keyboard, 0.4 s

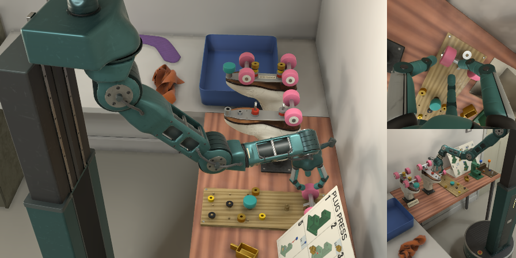R 342 1160 1116, 18 98 -1, -9 0 -100, 43, tips 0 -42 152, 21 12 152, -21 12 153. Base. Camera 1261, -1 64 77, 100 2 0

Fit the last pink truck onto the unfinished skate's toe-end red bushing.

> d1 f3 s1
